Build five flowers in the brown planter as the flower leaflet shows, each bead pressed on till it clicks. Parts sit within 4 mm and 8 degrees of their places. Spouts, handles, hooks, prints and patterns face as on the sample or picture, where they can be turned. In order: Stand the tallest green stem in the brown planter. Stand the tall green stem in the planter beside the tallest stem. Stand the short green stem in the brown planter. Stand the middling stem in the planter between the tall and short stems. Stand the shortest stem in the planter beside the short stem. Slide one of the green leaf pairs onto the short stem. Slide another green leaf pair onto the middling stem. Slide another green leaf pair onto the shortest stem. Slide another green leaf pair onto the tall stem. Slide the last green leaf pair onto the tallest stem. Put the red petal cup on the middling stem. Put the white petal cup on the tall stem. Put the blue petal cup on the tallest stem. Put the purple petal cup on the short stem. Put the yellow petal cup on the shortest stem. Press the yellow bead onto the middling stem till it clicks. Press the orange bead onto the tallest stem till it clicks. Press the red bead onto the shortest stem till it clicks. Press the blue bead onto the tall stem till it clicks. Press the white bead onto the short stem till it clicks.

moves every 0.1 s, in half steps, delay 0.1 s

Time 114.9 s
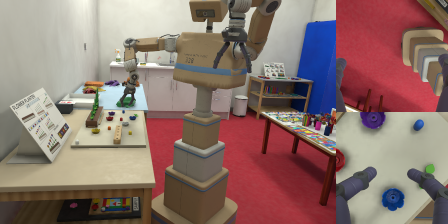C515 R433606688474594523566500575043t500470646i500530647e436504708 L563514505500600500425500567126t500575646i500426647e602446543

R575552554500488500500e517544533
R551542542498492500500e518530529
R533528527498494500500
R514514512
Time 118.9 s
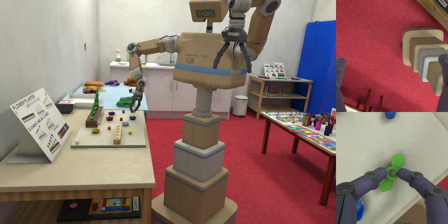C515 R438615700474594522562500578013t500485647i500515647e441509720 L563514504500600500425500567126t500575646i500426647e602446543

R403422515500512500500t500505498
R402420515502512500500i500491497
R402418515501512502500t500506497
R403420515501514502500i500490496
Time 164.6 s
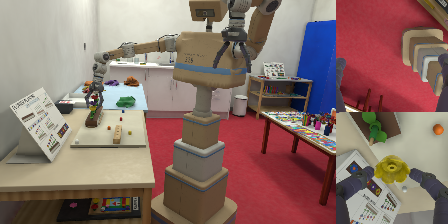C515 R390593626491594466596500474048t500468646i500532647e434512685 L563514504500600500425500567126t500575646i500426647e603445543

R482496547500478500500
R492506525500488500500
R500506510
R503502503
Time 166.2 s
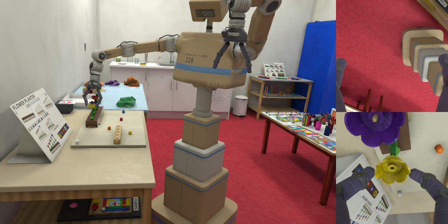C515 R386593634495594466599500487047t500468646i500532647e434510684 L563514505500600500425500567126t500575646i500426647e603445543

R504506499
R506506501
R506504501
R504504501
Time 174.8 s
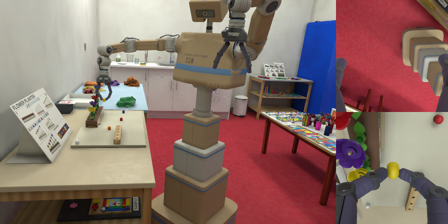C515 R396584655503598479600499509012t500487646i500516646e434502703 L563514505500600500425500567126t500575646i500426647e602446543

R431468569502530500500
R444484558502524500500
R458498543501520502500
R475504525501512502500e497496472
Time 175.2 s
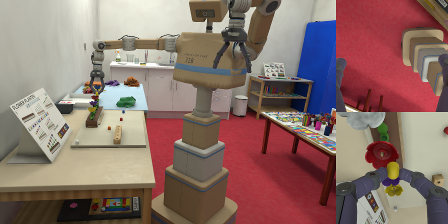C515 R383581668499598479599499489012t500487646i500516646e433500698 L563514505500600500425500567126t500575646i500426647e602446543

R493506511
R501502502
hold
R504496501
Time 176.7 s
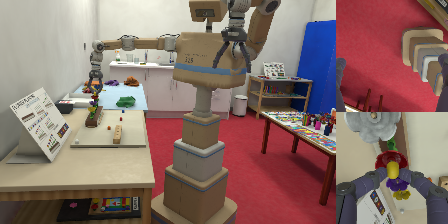C515 R381582669498598480599499488012t500487646i500516646e433500697 L563514505500600500425500567126t500575646i500426647e602445543

R504504499
R502506500500500500500
R502508500
R504510501
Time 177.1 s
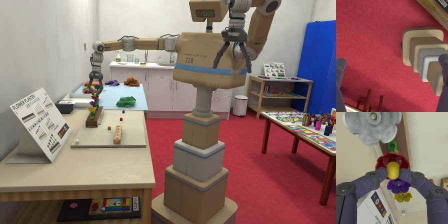C515 R381584669498598480599500487012t500487646i500516646e433501696 L563514505500600500425500567126t500575646i500426647e602445543

R503512505
R503510505
R503508503
R504510501
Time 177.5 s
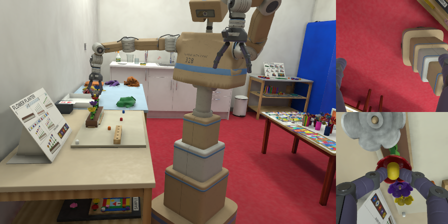C515 R381586670497598480599500487012t500487645i500516646e433502695 L563514505500600500425500567126t500575646i500426647e602445543

hold
hold
R503502503
R505496503
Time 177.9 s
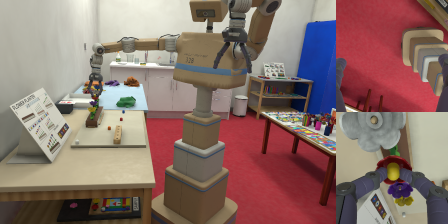C515 R381587669497598480599500487012t500487645i500516646e433502695 L563514504500600500425500567126t500575646i500426647e602446543

hold
hold
R504498501
hold
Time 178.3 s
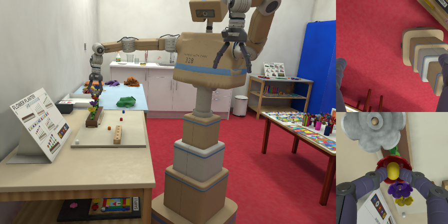C515 R381586670498598480599500487012t500487645i500516646e433502696 L563514505500600500425500567126t500575646i500426647e602446543

hold
Rt500512495i500482493
R506496501t500504498i500494498
Rt500499500i500501500
R504496499500502500500t500497500i500503500
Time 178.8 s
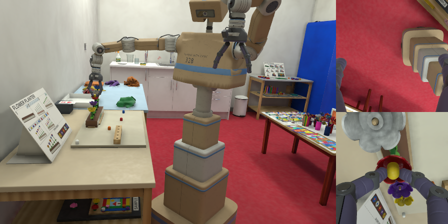C515 R381586670498598480599500487014t500486646i500516646e433502696 L563514504500600500425500567126t500575646i500426647e602446543

R504490499t500496500i500504500
R506484500
R506486501t500497500i500501500
Rt500498500
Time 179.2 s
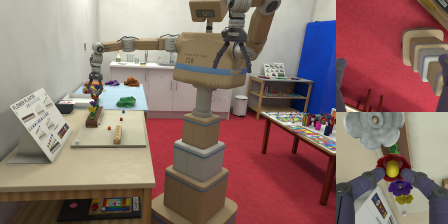C515 R381585670498598480599500487022t500482646i500520646e433501696 L563514504500600500425500567126t500575646i500426647e602445543

Rt500498500
hold
R504494499t500493500i500506500
R507488498502498500500t500490500i500509500
R510480494502494500500i500509500
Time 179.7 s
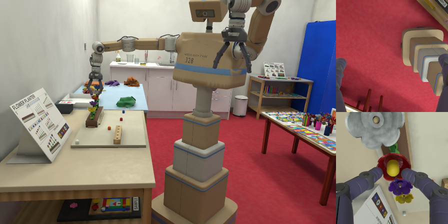C515 R381584670498598481599500487029t500477646i500522646e433501696 L563514505500600500425500567126t500575646i500426647e602445543

R517472482504484501500
R529472466508472500500
R543484445512454501500
R552504431514440501500
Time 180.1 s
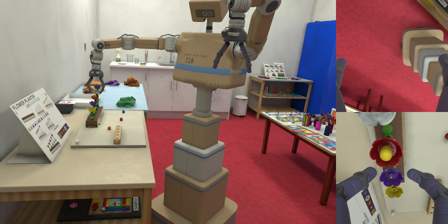C515 R384579664500599485600501503043t500470646i500529646e433498695 L563514505500600500425500567126t500575646i500426647e602445543

R559522422517434504500
R559536422517434506500
R559546422515432508500e502510435
R561552422514434510500
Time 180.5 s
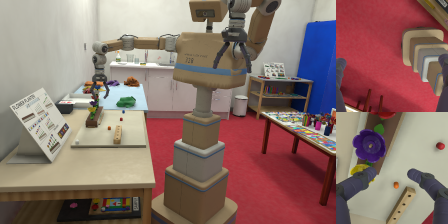C515 R396586647501600498586500551043t500470646i500530646e433499685 L563514504500600500425500567126t500575646i500426647e602445543

R560560424514434512500
R558572424511434513500
R555578427507436514500
R554582431507438514500
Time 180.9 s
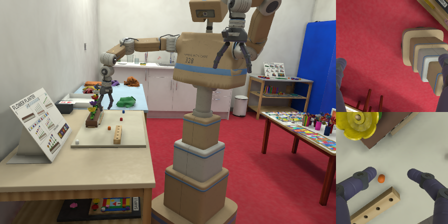C515 R410604628489599506545500589043t500470646i500530646e436506667 L563514504500600500425500567126t500575646i500426647e602446543

R545572445503452511500
R532558461500466508500
R517540480500480506500
R508522494499490504500
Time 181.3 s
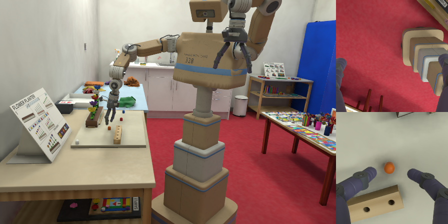C515 R416616619481598504519499598043t500470646i500530646e441513658 L563514504500600500425500567126t500575646i500426647e602445543

R502506499
R501500502
hold
hold
hold
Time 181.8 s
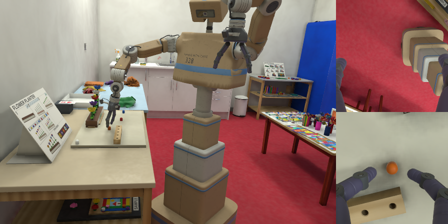C515 R417619619480598504517500599043t500470646i500530646e442515657 L563514504500600500425500567126t500575646i500426647e602446543

hold
R499496504
hold
R499496504
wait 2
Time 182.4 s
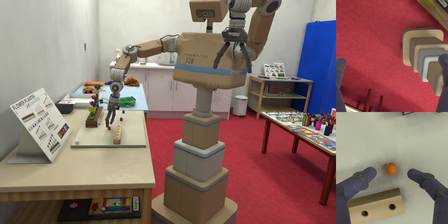C515 R416619619480598504517500599043t500470646i500530646e442515657 L563514504500600500425500567126t500575646i500426647e602446543

R501502502t500503500i500497500
R501508502t500504500i500495500
R503514503t500504500
R501516502500502500500t500504500i500495500
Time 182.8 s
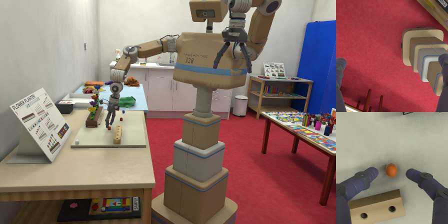C515 R416621619480598504517500599036t500474646i500526646e442517657 L563514504500600500425500567126t500575646i500426647e602446543

R501512502t500504500i500495500
R501508502t500504500i500495500
Rt500504500i500495500
Rt500504500i500495500
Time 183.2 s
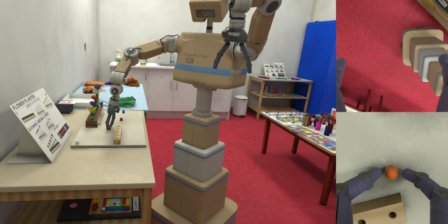C515 R416623619480598504518500598026t500478646i500521646e444518656 L563514504500600500425500567126t500575646i500426647e602446543

Rt500504500i500495500
Rt500504500i500495500
Rt500504500i500495500
Rt500504500i500495500
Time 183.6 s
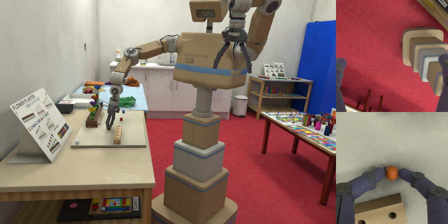C515 R416623619480598504518500598016t500483646i500515647e444518656 L563514504500600500425500567126t500575646i500426647e602446543

R503498503t500503499i500495498
Rt500508496i500486494
Rt500514493i500478489
Rt500515493i500478489
Rt500515494i500478490
hold
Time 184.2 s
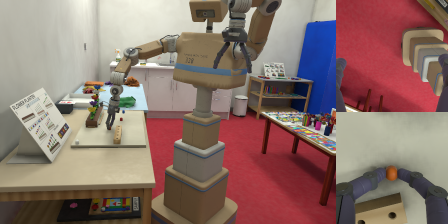C515 R416623619480598504518500598012t500485645i500514646e444519656 L563514504500600500425500567126t500575646i500426647e602446543

R501496502
R499488506
R497478514498502500500
R488462530498508500500
R479446550500512500500
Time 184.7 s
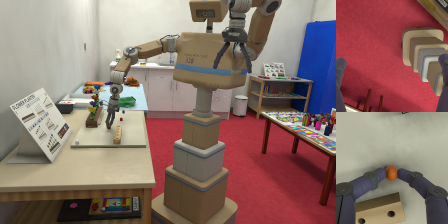C515 R415620621481598503519500598012t500485645i500514646e440515660 L563514504500600500425500567126t500575646i500426647e602446543

R470434571500516500500
R463428583500520500500
R462426587500522498500
R461424589502522499500
